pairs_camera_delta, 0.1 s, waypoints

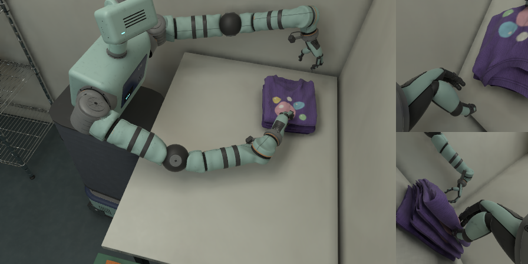R 331 -41 1247, 57 -7 82, 30 -91 -28, 14, tips 13 26 104, 18 52 105, 4 53 105. L 439 -278 1356, -14 43 89, -82 -55 14, 45, tips 12 -10 104, 18 -68 105, 3 -68 105. Base. Camera 1018, 0 -62 -79

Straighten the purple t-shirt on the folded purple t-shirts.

R: position x=+0 y=+1 z=+0 rotation rx=+0.1 ry=-0.1 rz=+0.2 grip=-9 thumb thumb_x=+1 thumb_y=+5 thumb_z=-2 index index_x=+0 index_y=-4 index_z=-1 middle middle_x=+0 middle_y=-2 middle_z=-1 | L: position x=+0 y=+0 z=-1 rotation rx=-0.2 ry=-0.2 rz=+0.1 grip=+1 thumb thumb_x=+0 thumb_y=+0 thumb_z=+0 index index_x=+0 index_y=+0 index_z=+0 middle middle_x=+0 middle_y=+0 middle_z=+0 | base forward=+0 left=+0 turn_left=+0.0
